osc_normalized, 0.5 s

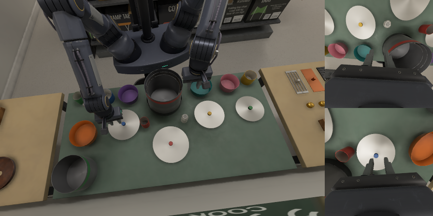R 467 -259 119, 0 -2 -100, 0 -100 2, 30. L 426 140 236, 0 1 -100, -10 -100 -1, 30. Base. Camera 755 -52 831, -40 5 -92, 22 98 -4

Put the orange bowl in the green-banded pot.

[-0.001, -0.007, -0.002, 0.000, 0.000, 0.000, 0.45, 0.000, -0.010, 0.001, 0.000, 0.000, 0.000, 0.45, -0.083, -0.830, 0.003]
